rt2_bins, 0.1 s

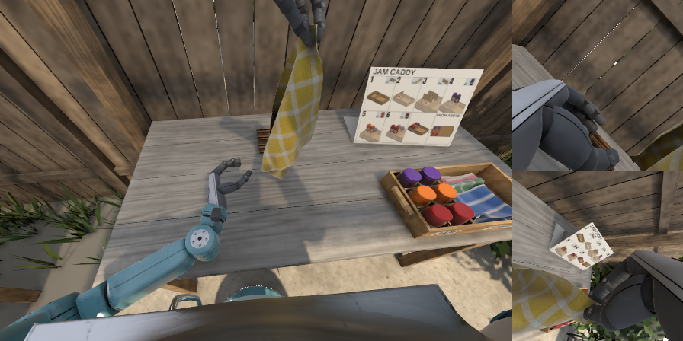R 474 -120 1287, -40 -41 -82, 71 -70 0, 0, tips 14 40 124, 22 49 125, 6 51 127. L 460 8 968, 59 -81 0, -81 -59 0, 36, tips 15 -21 124, 21 -72 126, 4 -72 125. Base. Camera 129 -6 1393, 60 -5 -80, -8 -100 0

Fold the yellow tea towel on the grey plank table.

0 128 128 128 128 128 128 255 128 128 128 128 128 128 128 128 128 129 128 128 128 128 126 159 128 128 128 128 128 128 128 128 128 128 128 128
